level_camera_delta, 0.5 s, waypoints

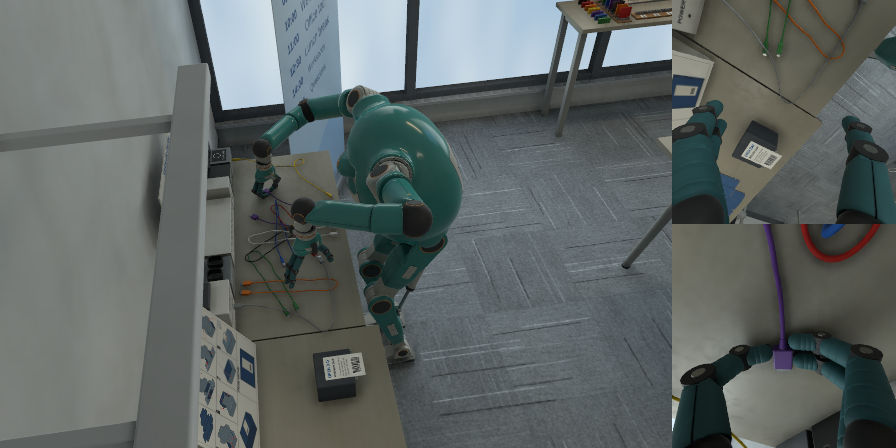R -350 1562 1843, -4 100 7, -70 2 -71, 17, tips 0 -20 129, 12 12 130, -12 16 130. L -141 1317 1200, -1 100 -1, 79 1 61, 126, tips 0 75 145, 12 -74 147, -12 -74 147. Base. Camera 2312, -3 69 73, 100 5 0

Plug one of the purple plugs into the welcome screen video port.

R501502501500500500498t500499500i500492501m500500500 L500500500 B500500500
